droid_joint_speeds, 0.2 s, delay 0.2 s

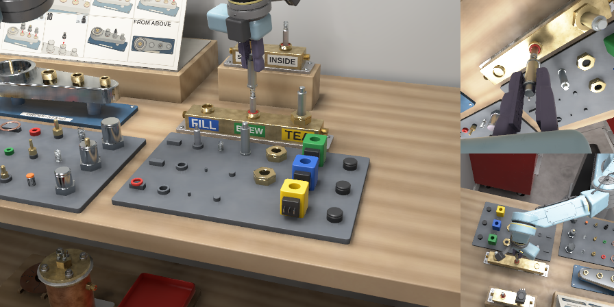R joints 14 73 -72 46 42 97 113, 671 -390 137, 16 -6 -99, -34 -94 0, 14. Torso joints 502. Camera -237 -680 496, 82 31 -49, 34 -94 -3

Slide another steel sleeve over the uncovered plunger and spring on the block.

[-0.02, 0.05, -0.05, 0.04, 0.09, -0.03, -0.02, 0.88, 0.001]
